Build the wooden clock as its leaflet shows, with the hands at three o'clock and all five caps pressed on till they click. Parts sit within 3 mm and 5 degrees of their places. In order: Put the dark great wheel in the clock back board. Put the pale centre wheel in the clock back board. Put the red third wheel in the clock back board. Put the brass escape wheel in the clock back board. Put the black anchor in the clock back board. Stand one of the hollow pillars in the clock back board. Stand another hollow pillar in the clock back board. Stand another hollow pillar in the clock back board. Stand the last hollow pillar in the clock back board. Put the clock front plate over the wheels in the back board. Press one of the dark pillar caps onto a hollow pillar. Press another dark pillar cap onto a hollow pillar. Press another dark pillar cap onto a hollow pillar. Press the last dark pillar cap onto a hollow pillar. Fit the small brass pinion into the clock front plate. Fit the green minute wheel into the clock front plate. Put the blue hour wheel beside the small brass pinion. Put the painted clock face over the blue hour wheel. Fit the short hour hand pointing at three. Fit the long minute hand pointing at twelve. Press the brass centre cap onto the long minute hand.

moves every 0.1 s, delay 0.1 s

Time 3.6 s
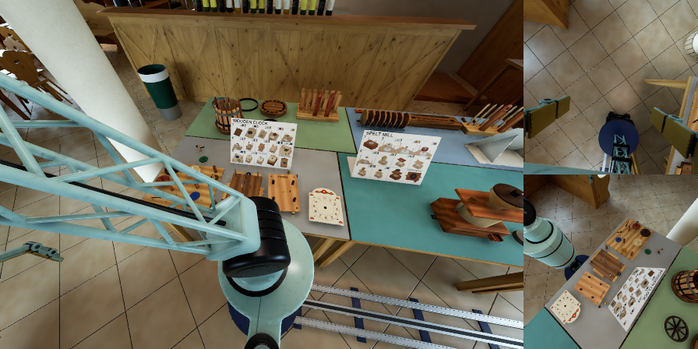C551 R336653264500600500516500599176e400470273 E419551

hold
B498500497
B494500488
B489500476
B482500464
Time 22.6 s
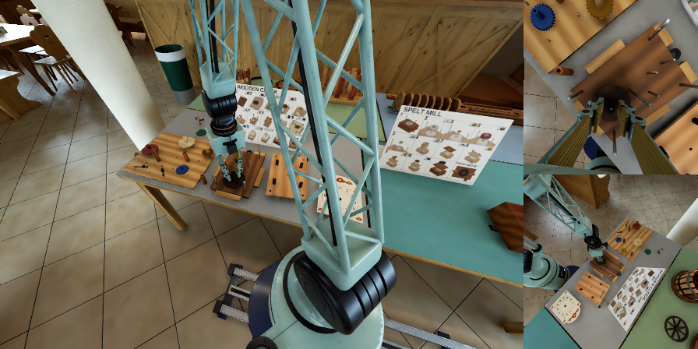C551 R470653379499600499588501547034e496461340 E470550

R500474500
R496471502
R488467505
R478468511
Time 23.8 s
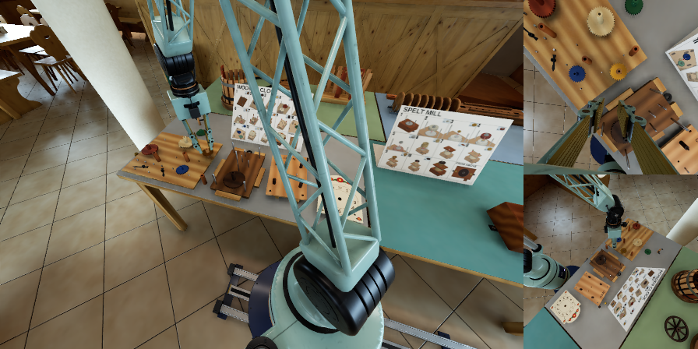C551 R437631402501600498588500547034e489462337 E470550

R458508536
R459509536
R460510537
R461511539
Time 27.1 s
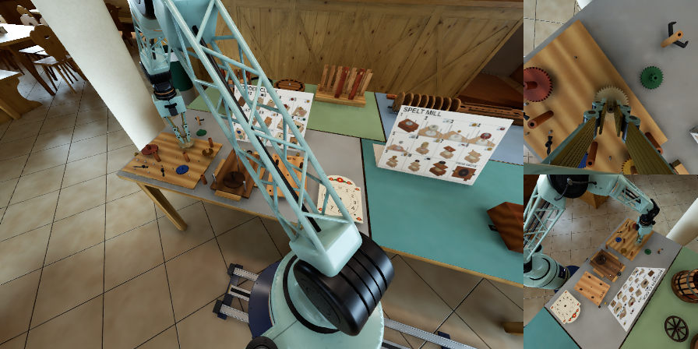C551 R396655446500600501588500547017e458504370 E470550

R500499500
R500491500
R502482498
R511471493
R521466487
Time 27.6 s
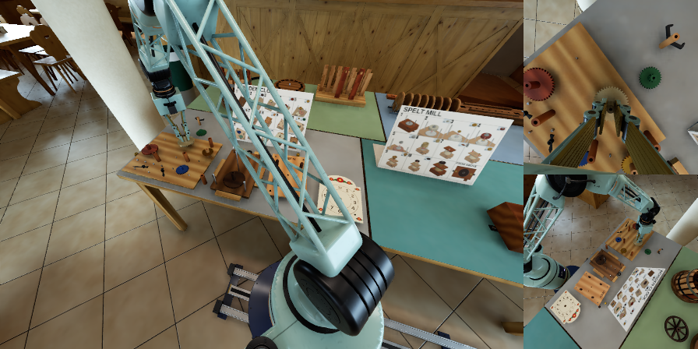C551 R396652446500600501588500547017e459502369 E470550

R531464480
R537466475
R542470472
R544473470
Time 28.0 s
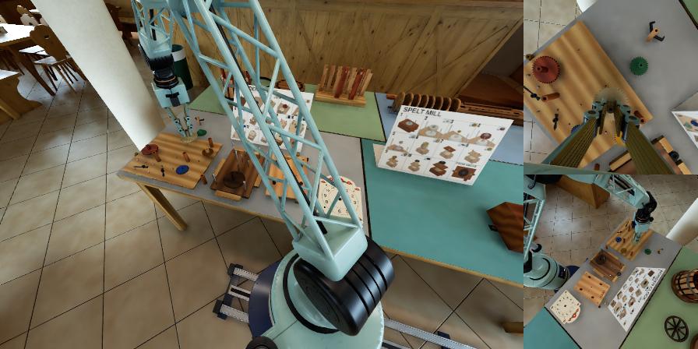C551 R408638438498600502588500548017e469486360 E470550

R544476470
R545477470
R546479470
R546481470
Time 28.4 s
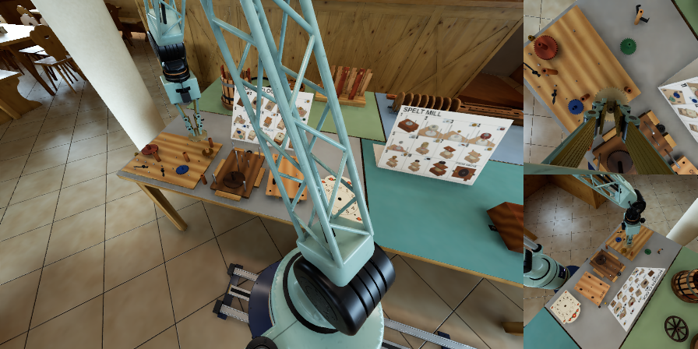C551 R426627426498600503588501548017e483470348 E470550

R546482470
R547483469
R547486468
R548488469
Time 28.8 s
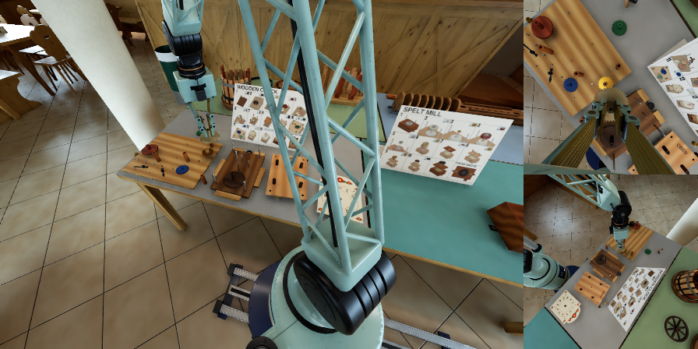C551 R445620413498600502588501548017e497459336 E470550

R546490470
R543493471
R537498475
R530502480
